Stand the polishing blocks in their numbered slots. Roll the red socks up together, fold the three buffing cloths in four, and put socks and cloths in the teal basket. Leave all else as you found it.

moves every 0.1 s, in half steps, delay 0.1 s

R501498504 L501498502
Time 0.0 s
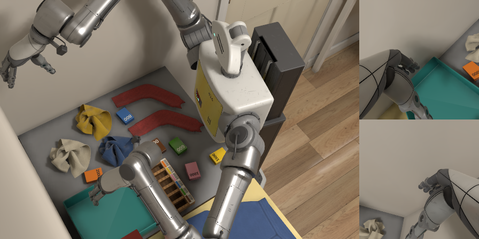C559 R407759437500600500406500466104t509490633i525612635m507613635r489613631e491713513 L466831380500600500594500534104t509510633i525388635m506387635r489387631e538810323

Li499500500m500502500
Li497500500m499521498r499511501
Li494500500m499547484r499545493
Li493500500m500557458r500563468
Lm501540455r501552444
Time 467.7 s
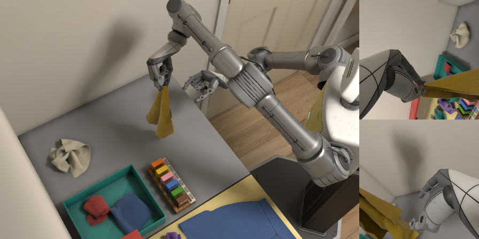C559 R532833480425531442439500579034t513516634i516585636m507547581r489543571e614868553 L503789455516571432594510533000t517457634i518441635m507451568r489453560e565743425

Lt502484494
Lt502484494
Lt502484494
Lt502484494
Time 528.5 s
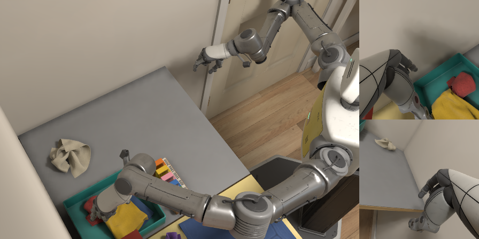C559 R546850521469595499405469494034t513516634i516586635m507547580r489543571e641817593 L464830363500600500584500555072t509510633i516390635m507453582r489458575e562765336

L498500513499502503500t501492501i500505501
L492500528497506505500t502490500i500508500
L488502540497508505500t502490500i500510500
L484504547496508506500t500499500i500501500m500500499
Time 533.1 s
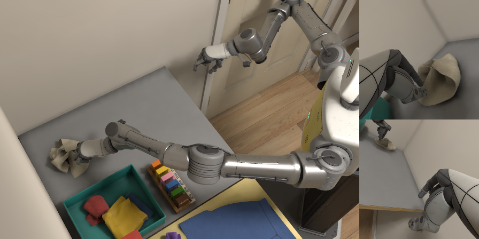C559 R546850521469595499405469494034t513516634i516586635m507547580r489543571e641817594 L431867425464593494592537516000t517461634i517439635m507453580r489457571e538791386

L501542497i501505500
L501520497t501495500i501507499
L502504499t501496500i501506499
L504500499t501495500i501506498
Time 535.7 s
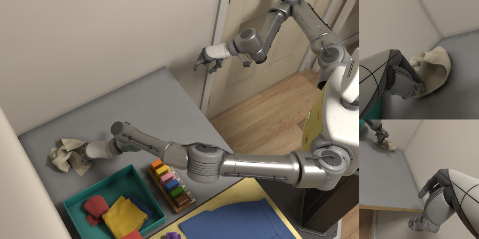C559 R546850521469595499405469494034t513516634i516586635m507547580r489543571e641817593 L435875428462592494591538516000t518452634i519443636m507452567r489453560e538795389

L525512519t502481492
L528512520t502482492
L528512520t501482493
L528514520t501483493
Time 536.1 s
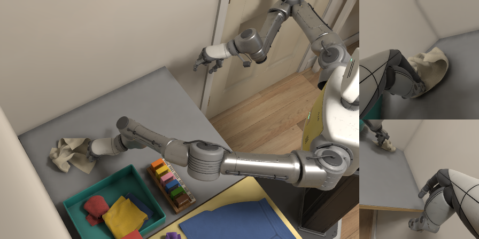C559 R546850521469595499405469494034t513516634i516586635m507547580r489543571e641817593 L439875432462592494591538516000t518451633i519442637m507452567r489453560e538793389

L529514522t501483493
L530514521t501483493
L530516521t501483493
L531516523t501484493
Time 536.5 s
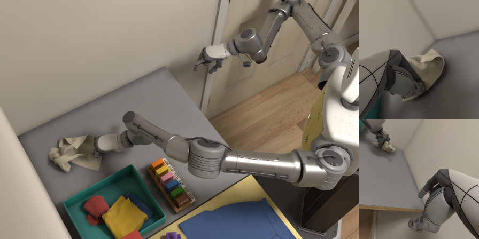C559 R546850521469595499405469494034t513516634i516586635m507547580r489543571e641817593 L444875436462592494591539516000t519450633i519441637m507452567r489453560e538791391

L531516523t501484493
L533518523t501485493
L533518523t501485493
L533518523t501485493
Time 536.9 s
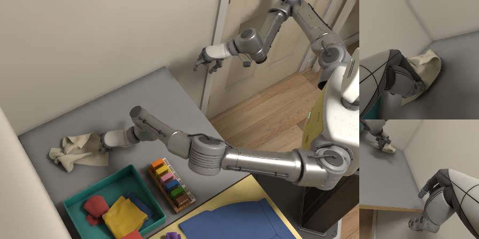C559 R546850521469595499405469494034t513516634i516586635m507547580r489543571e641817593 L450876441462592494591539516000t519449633i519440637m507452567r489453560e538789392

L531518523t501485493
L531518523t501485494
L530518521t501486494
L530518521t501486494
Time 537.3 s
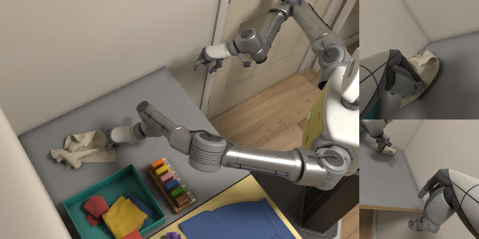C559 R546850521469595499405469494034t513516634i516586635m507547580r489543571e641817593 L455876445462592494591539516000t519448632i518439637m507452567r489453560e539788394

L530518521t501486494
L530518520t501486494
L529518518t501486494
L527518518t501486494
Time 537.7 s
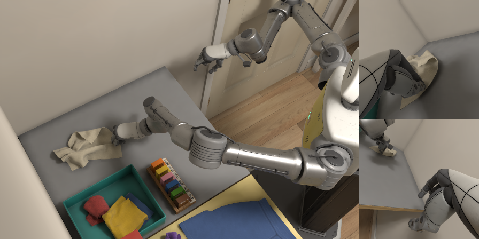C559 R546850521469595499405469494034t513516634i516586635m507547580r489543571e640817593 L461876450462592494591539516000t519448633i518439637m507452567r489453560e539787397

L527518518t501486494
L524518515t501486494
L523518513t501486494
L522516514t501486494
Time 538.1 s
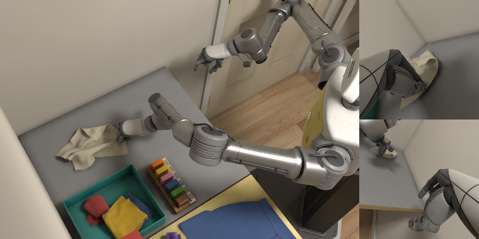C559 R546850521469595499405469494034t513516634i516586635m507547580r489543571e640817593 L465876453462592494591539516000t519448633i518439637m507452567r489453560e539786399

L521516512t501486494
L516516509t501486494
L512516504t501486494
Lt501486494
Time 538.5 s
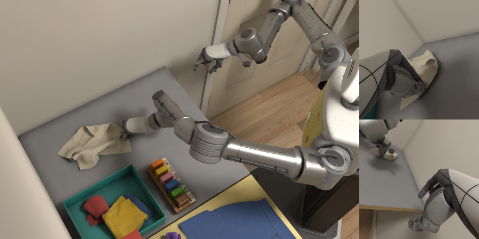C559 R546850521469595499405469494034t513516634i516586635m507547580r489543571e640817593 L468876456462592494591539516000t519448633i518439637m507452567r489453560e539785400

Lt501486494
Lt501486494
L504514499t501487494i503526490m500500501
L504508499t500495497i502518493m500501505r500502504
L504500499t499504500i500508497m500502508r500501507
L505490496t498511502i499499499m500500507r500503509
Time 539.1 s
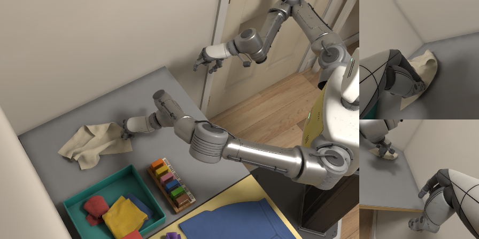C559 R546850521469595499405469494034t513516634i516586635m507547580r489543571e641817593 L469876456462592494591538516000t519449633i519440637m507452569r489454561e540785400

L506480494t498515502i499495499m500500507r500502507
L509472490t497516501i499493499m500500505
L511470488t499504500i499499500m500500502
L512474485500498500500t500501500i499498500m500500501
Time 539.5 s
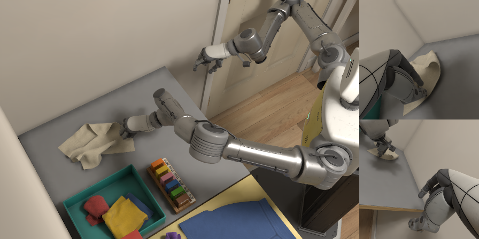C559 R546850521469595498405469494034t513516634i516586635m507547580r489543571e641817594 L470873455463593494591538516003t516464635i517437635m507453579r489457571e540782399

L515480482500496500500t500501500i500496500m500500501
L516484480499494498500t499506500i499492500
L516486478499492496500t498509500i499489500
L516490478499490496500t499509500i500490500
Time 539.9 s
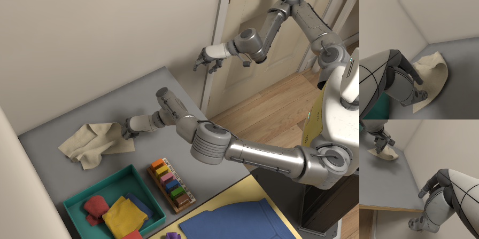C559 R546850521469595498405469494034t513516634i516586635m507547580r489543571e641817594 L473868452463593493591538518009t516467634i517432635m507453580r489457571e541778396

L516490480499490498500i500494500
L513492483501494497500
L509494489501496497500
hold
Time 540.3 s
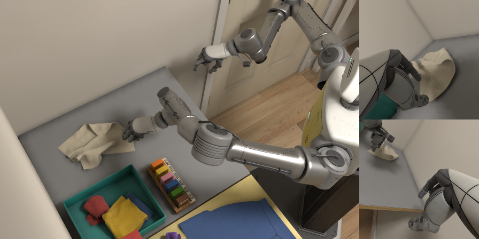C559 R546850521469595498405469494034t513516634i516586635m507547580r489543571e641817594 L476866448466593491590536523022t514476634i517423635m507453580r489457571e541776394

hold
hold
hold
L505504496
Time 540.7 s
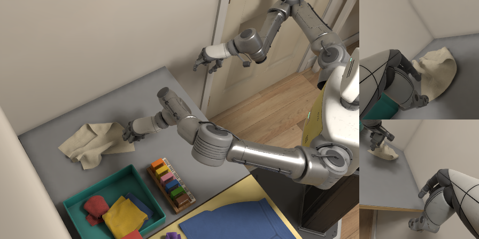C559 R546850521469595499405469494034t513516634i516586635m507547580r489543571e641817593 L476866448466594490591535524022t514476634i517423635m507453580r489457571e541775393

L508508493500498500500i500499500
L509510495t500501500
L508510497501500502500
L506510498499500504500
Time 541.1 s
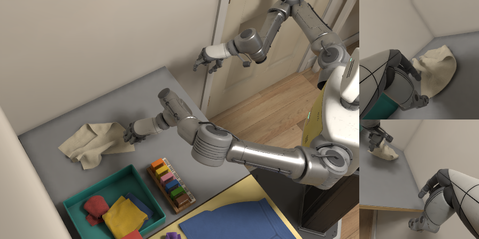C559 R546850521469595499405469494034t513516634i516586635m507547580r489543571e641817593 L477868448466594490590535525023t514477634i517422636m507453580r489457571e541776394

L505510496499500504500i500499500
L505510496
L505510496499500503500
L503510497499500504500
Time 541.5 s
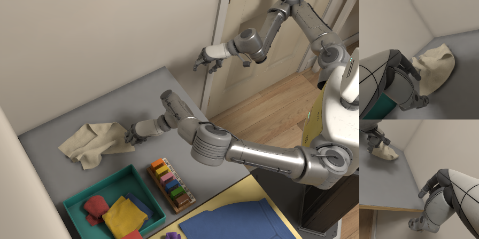C559 R546850521469595499405469494034t513516634i516586635m507547580r489543571e641817593 L478870447464593490590537524024t514477634i517421636m507453580r489457571e541777395

L504510499499500504500t500499500i499502500
L503506497
L501502497499500504500t501497500
L499500496499500504500t500497499i500503499
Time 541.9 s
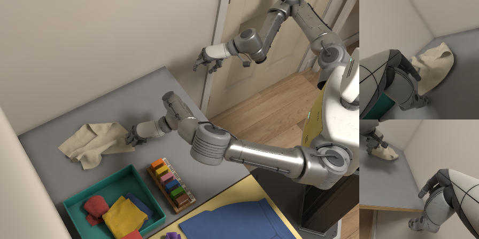C559 R546850521469595499405469494034t513516634i516586635m507547580r489543571e641817593 L478872447462592489589539524022t514476634i516423636m507453580r489457571e540779396

L499500498499500504500t501492499i501508499m500500498r500500499
L497500497499500504500t500498500i500503500m499500500r500500501
L497500497497500505500t500497500i500503500m500500499r500500499
L499500496498500507500t500501500i500499500m500500501r500500501
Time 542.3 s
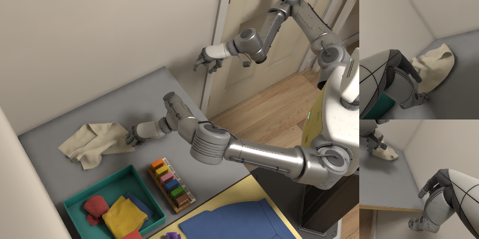C559 R546850521469595499405469494034t513516634i516586635m507547580r489543571e641817594 L477873447459590489587543524015t515471634i517427635m506453579r489457571e540780397

L499500498498500507500t501498500i500503500
L499500498498500507500t500498500r500500501
L499500496498500507500t500500501i500499500
L499500496498500507500t500498500i499502500
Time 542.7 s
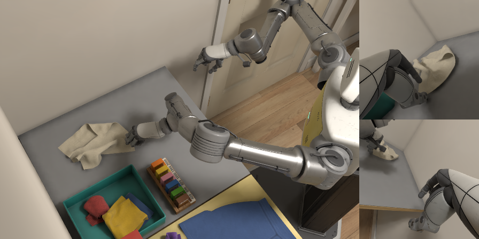C559 R546850521469595499405469494034t513516634i516586635m507547580r489543571e641817594 L476873447455588487585547523012t515469634i517429635m507453580r489457572e540780398

L499500498498500507500t500499500i500502500
L499500498500500506500t501493498i501508498m500500499r500500498
L499502496499500504500t501489497i502511497m500500496r500500497
Lt500501501i500499501m500500501r500500501
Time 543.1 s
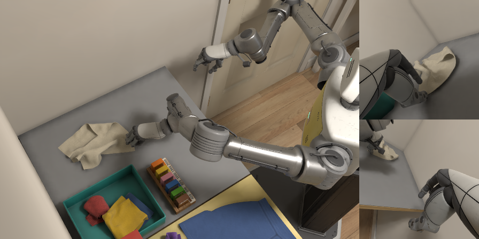C559 R546850521469595499405469494034t513516634i516586635m507547580r489543571e641817593 L476873447451586487583551523006t516465633i517434634m507453579r489457570e540781400

L499500496t500501502i499498502m500500502r500500502
L499500498501500502500t500501502i499499502
L499500498t501496500i500504500
L499502498499500503500t501495500i501505500
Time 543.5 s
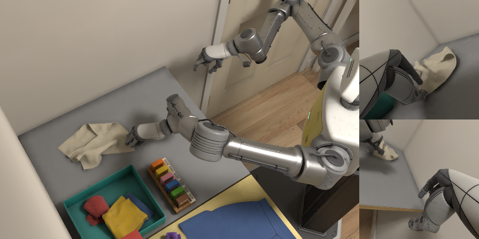C559 R546850521469595499405469494034t513516634i516586635m507547580r489543571e641817593 L475873446450585486582552522004t516464635i517435636m507453580r489457572e540782400

L499500496499500503500t501494499i501505499m500500499r500500499
L501500497t500499500i500501500m500499500
Lt500498500i500503500m500500501
Lt500497500i500503500m500500501
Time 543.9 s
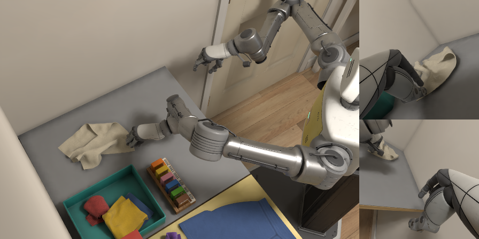C559 R546850521469595499405469494034t513516634i516586635m507547580r489543571e641817593 L475874446449585486582553522000t517459634i518439635m507453580r489457571e540783401

L501498497i500505500r500500501
Lt501496500i501504500
Lt500496499i501504499m500500499r500499500
Lt501489497i502511496m500500497r500500497
